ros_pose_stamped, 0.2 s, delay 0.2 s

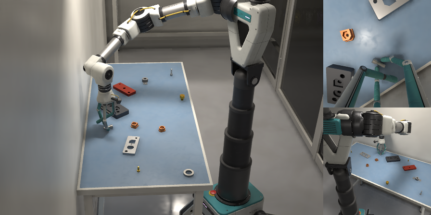R 585 -259 862, -5 1 -100, 99 -10 -5, 49, tips 0 53 154, 17 10 199, -17 9 199. Base. Camera 1281 1504 2113, -42 -75 -52, -88 48 1
pose: {position: {x: 0.5848, y: -0.2587, z: 0.8623}, orientation: {x: -0.742, y: -0.670, z: 0.017, w: 0.019}}
gripper: {position: 0.0492}
thumb: {thumb_x: 0.0000, thumb_y: 0.0534, thumb_z: 0.1542}
index: {index_x: 0.0172, index_y: 0.0100, index_z: 0.1992}
middle: {middle_x: -0.0173, middle_y: 0.0094, middle_z: 0.1994}
base: {forward: 0.0000, left: 0.0000, turn_left: 0.000}

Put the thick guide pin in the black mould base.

pose: {position: {x: 0.5849, y: -0.2586, z: 0.8616}, orientation: {x: -0.742, y: -0.670, z: 0.017, w: 0.019}}
gripper: {position: 0.0377}
thumb: {thumb_x: 0.0000, thumb_y: 0.0529, thumb_z: 0.1544}
index: {index_x: 0.0092, index_y: 0.0055, index_z: 0.2007}
middle: {middle_x: -0.0082, middle_y: 0.0064, middle_z: 0.2002}
base: {forward: 0.0000, left: 0.0001, turn_left: 0.000}
